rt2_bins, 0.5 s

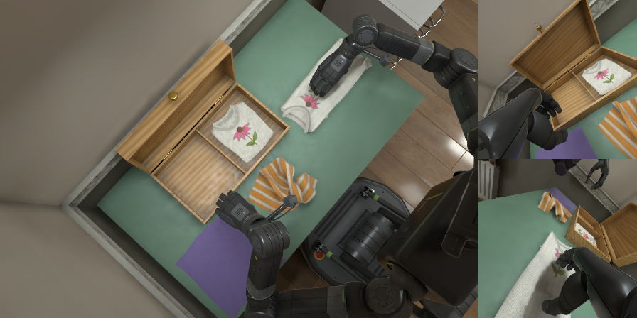R 518 -217 819, 0 4 -100, 0 100 4, 76, tips 15 1 124, 21 92 125, 4 92 125, -13 93 122, -27 94 107. L 471 287 982, 1 0 -100, -100 0 -1, 33, tips 15 -23 124, 21 -70 125, 4 -71 125, -13 -70 121, -28 -73 109. Base. Camera 444 323 2115, 10 -12 -99, -75 -66 0

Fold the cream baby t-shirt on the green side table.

0 128 128 115 128 128 128 54 128 128 128 128 128 128 128 128 128 128 128 128 128 128 128 128 128 128 128 128 128 167 128 128 128 128 128 128 128 128 128 128 128 128 128 128 128 128 128 128
